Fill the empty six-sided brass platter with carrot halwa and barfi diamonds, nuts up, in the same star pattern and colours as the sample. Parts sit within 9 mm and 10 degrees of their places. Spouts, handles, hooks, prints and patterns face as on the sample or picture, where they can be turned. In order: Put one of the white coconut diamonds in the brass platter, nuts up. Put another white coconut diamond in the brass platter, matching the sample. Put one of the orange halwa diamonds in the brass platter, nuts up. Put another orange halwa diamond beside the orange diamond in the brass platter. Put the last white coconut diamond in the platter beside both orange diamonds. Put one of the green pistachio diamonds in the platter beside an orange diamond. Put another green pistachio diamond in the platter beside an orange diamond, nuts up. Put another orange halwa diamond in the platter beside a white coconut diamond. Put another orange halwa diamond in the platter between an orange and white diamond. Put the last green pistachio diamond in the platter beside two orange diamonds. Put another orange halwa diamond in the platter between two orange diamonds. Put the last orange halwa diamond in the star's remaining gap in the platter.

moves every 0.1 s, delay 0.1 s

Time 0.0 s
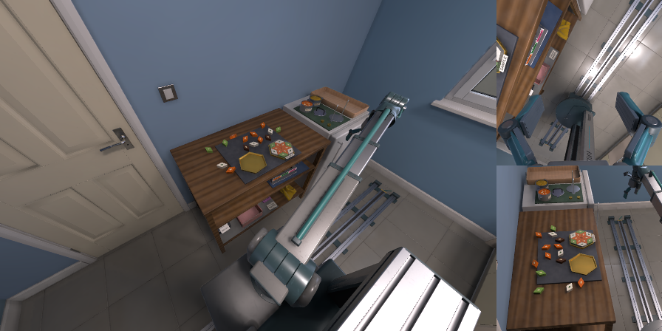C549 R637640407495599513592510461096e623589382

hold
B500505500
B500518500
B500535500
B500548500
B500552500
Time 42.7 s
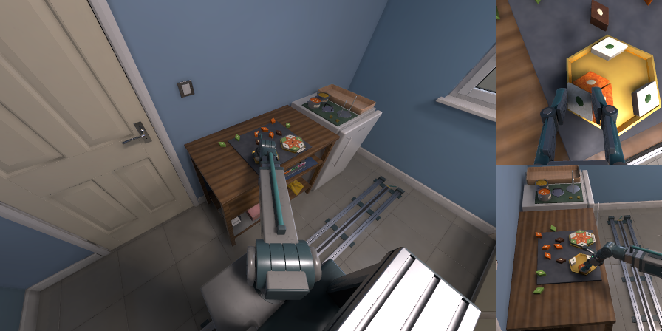C548 R514684436488581558598500521035e520635379

R502509501
R501507500
hold
hold
hold
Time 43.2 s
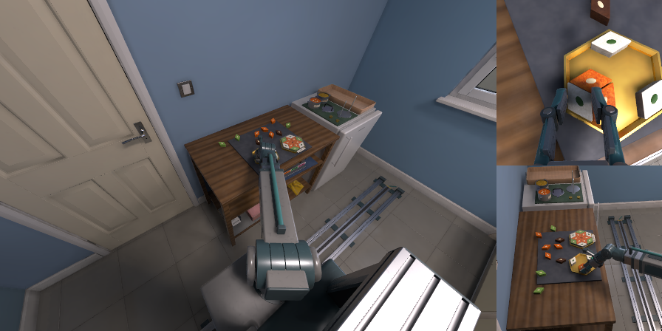C548 R514688437488581558598500521035e521638379

R500500500500500500507
hold
hold
hold
R500499501
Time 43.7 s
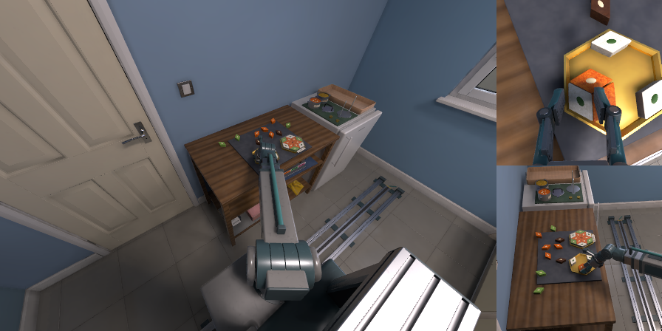C548 R514688436488581558598500521042e521638379

R500493501
R499485503500499500500
R492476513500496500500
R484471526500492500505
R474474542501487501500
R467481553501484501500
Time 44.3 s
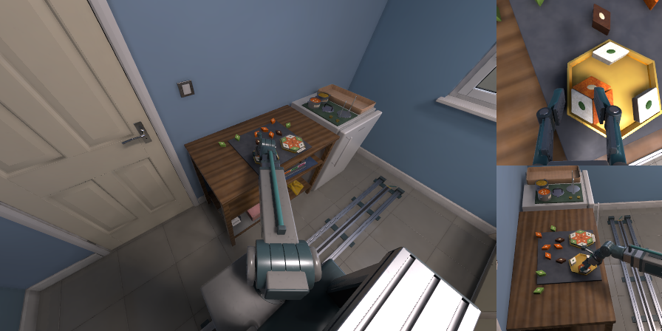C548 R512682440486581557597500524042e520633382

R463489560502482501500
R461495564502481501500
R460498565502480501500
R459499565502480501500
R459500565502480501500
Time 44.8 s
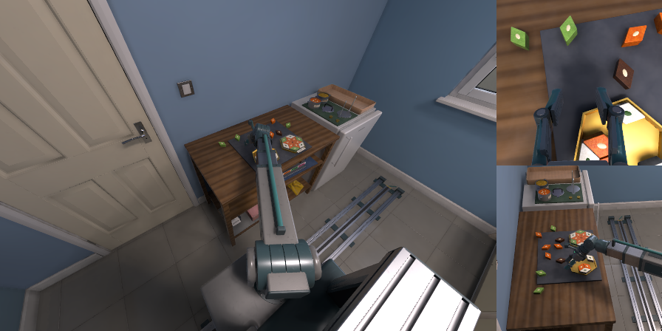C548 R499677462473580554589500545047e515630406

R460503564502480501500
R461508563501481502500
R464514559501482502500
R472519546501486501500
R481521531501490501500
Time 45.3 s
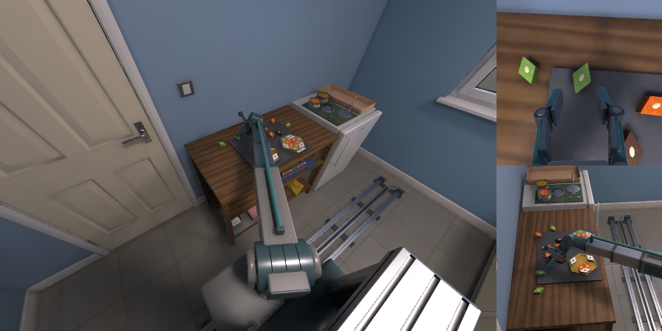C548 R483679486458578546574500567047e509633435

R490517516
hold
hold
hold
hold
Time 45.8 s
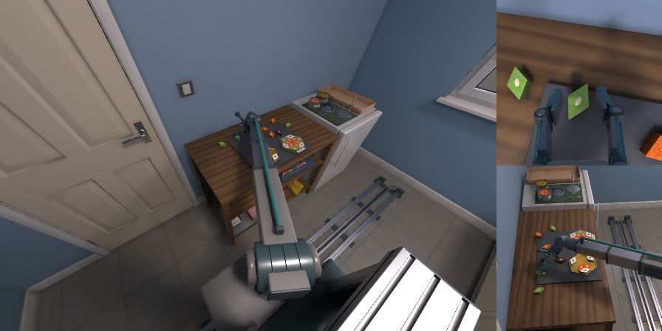C548 R478684494454578543568500573047e507638445

R499505500
R498510499
R497515499
R498516500
R499514500
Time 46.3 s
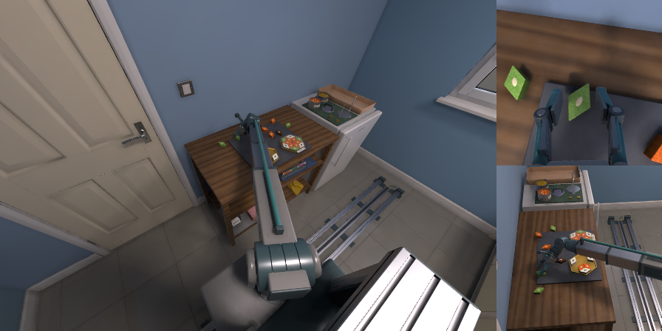C548 R478687494454578543568500573047e506640445

R500511500500499500500
hold
hold
hold
hold
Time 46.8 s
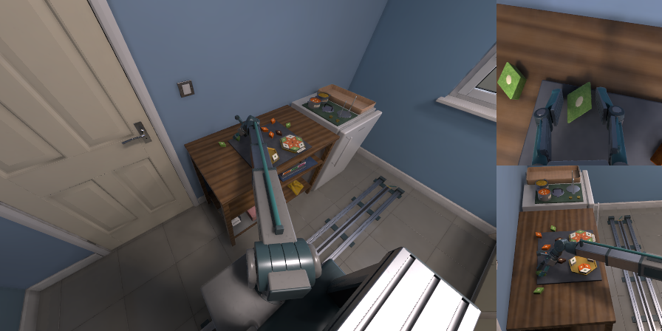C548 R478691494453578543568500574047e506644445

R500500500500500500487
hold
hold
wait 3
R500499500
R500493500
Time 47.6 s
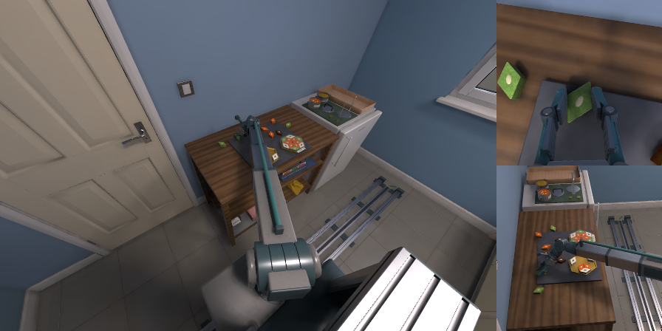C548 R478691494453578543568500574035e506644445

R501484499500501500500
R505471493500503500500
R512462485500506500500
R523462471500512500500
R533469458500518500500
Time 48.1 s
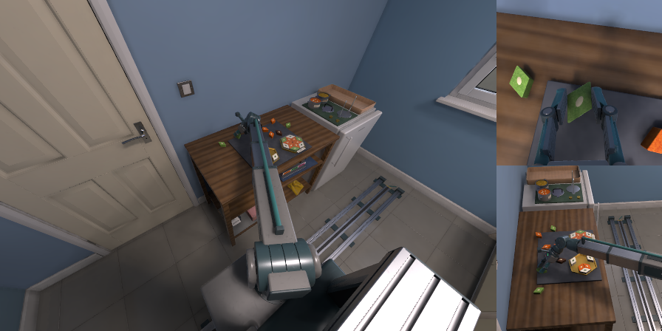C548 R480682492455578544570500571035e507638443

R541480448500522500500
R545489442500524500500
R546496441500525500500
R546500440500526500500
R546505442500525500500
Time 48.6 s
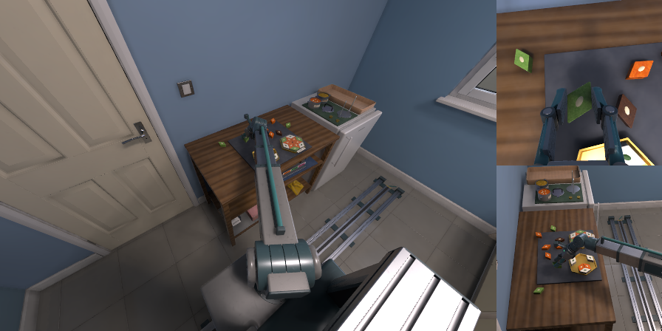C548 R495676472470578555588501548035e513630418

R543510445500524500500
R534515456500519500500
R524518469500513499500
R514515483500507499500
hold
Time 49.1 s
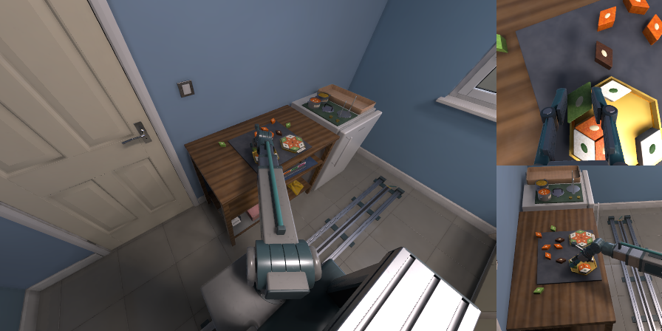C548 R509680454485578561597501523035e518633395

hold
hold
hold
R500504500
R500507500
R500512500
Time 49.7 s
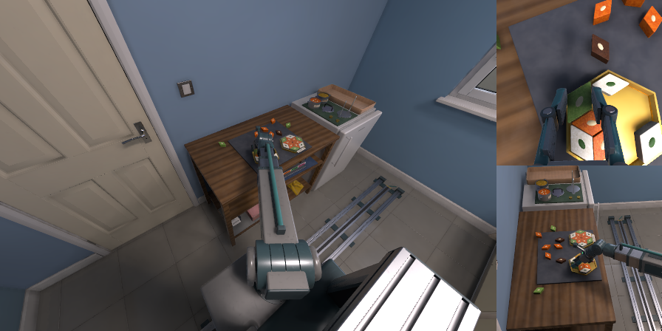C548 R511682453487578562598500521035e518635393

R500515499
R501517499
R501516499
R501513500
R500509500
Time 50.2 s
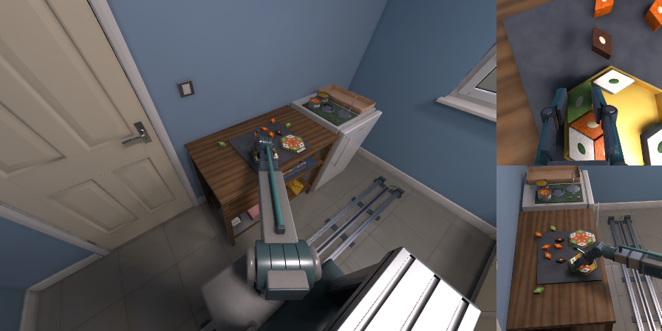C548 R511687452487578562598500521035e519640392

hold
R500502500
hold
hold
R500500500500500500507
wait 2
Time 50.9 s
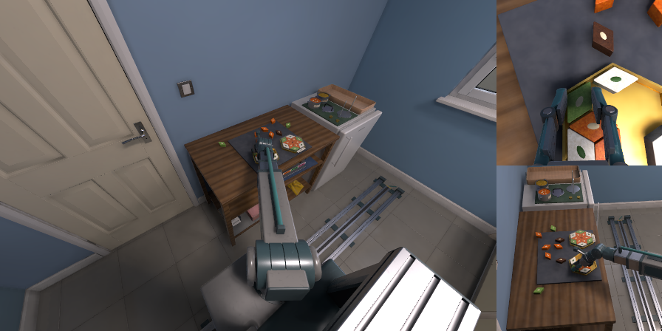C548 R511689452487578562598500521035e519641393

hold
hold
hold
R500496500
R500489500
R493479503
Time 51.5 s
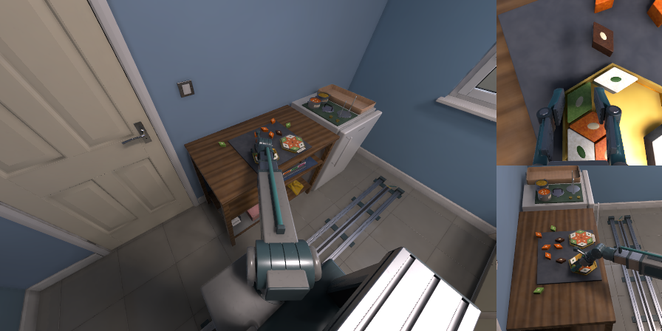C548 R511689452487578562598500521042e519641392

R481469508500498500500
R465468516500495500505
R450473523500493500500
R439482528499491500500
R433490530499490500500
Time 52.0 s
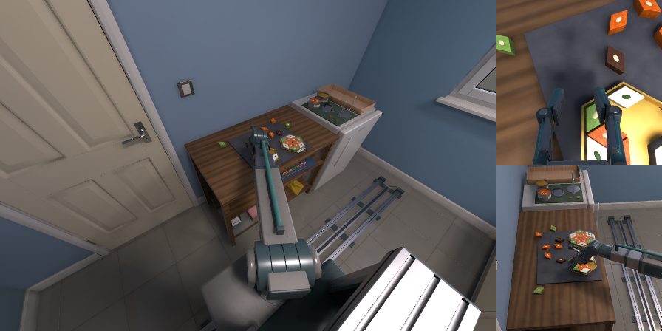C548 R500679457484578561597500526046e513633396

R430495531499490500500
R429498531500490500500
R429500531500490500500
R429503531500489500500
R431509530500489500500
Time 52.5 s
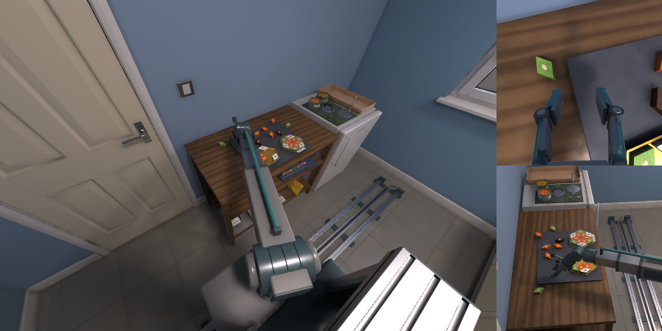C548 R473677469477578557592500538047e494631410

R435518529499490500500
R446525524499492500500
R462529517
R478525510500497501500
R490516504
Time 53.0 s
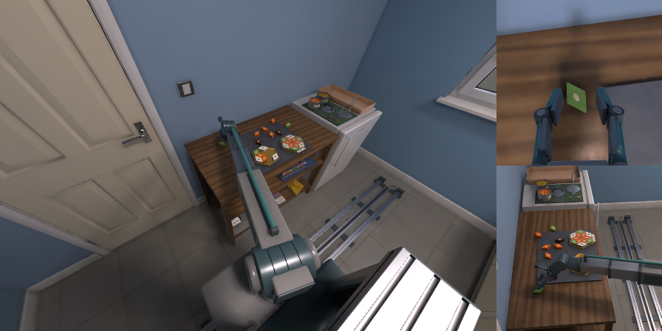C548 R452685479471579554588500548047e476636424

hold
hold
hold
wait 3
R500505500
R500509501
